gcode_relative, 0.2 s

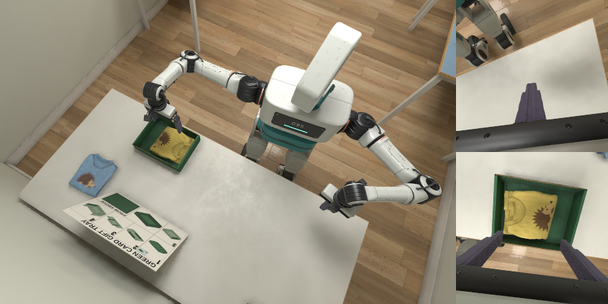R 269 -553 172, 0 0 -100, -12 -99 0, 128. L 381 222 182, 0 0 -100, 37 93 0, 0. Base. Camera 679 -119 1196, -35 -11 -93, -36 93 3

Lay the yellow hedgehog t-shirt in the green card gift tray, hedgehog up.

T1 G91 G1 X1.8 Y21.3 Z3.8 A-0.5 B-1.8 C0.0 S128.0
T2 G91 G1 X0.2 Y0.0 Z3.1 A0.0 B0.0 C0.0 S26.0
